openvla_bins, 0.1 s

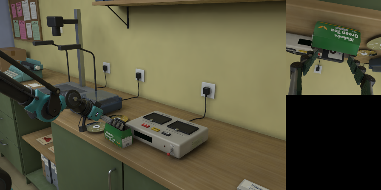R -130 125 1110, 59 42 69, -66 -23 71, 84. Camera 555, 0 -95 -30

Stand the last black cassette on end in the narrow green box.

128 128 128 128 128 128 185
